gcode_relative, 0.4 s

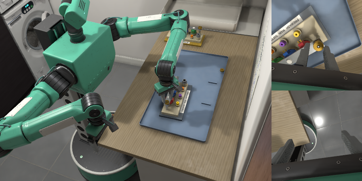R 440 -373 245, 0 0 -100, 0 -100 0, 110. L 534 21 121, 0 0 -100, -56 -83 0, 31. Base. Camera 956 -796 1161, -42 56 -72, 86 49 -12

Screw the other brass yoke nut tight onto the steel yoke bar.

T2 G91 G1 X24.4 Y67.1 Z5.9 A-0.1 B0.2 C22.9 S39.3
